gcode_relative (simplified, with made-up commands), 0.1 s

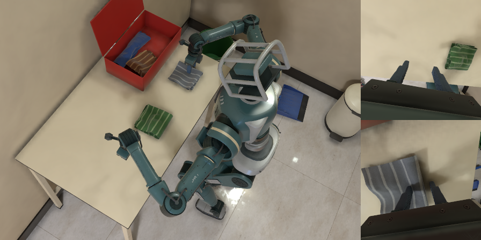R 395 -227 17, 0 6 -100, 2 -100 -6, 45. L 369 396 165, 12 -14 -98, 0 -99 14, 61. Base. Camera -70 940 1758, 18 -44 -88, -86 -50 7

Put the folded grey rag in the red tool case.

T1 G91 G1 X-0.1 Y0.2 Z-1.0 A-0.7 B-0.2 C0.0 S45.2
